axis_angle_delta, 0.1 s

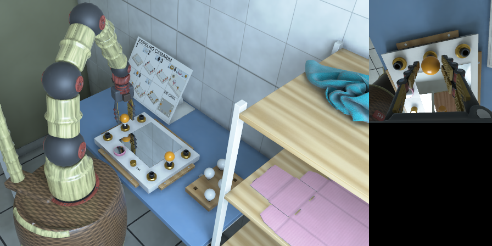R 544 95 106, 1 0 -100, 84 -54 1, 54. Base. Camera -645 -665 1307, 70 27 -66, 40 -92 5

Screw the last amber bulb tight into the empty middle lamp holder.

position: 0.1 0.0 0.0; rotation: -0.01 0.01 1.00 29.8
base: 0.0 0.0 0.0
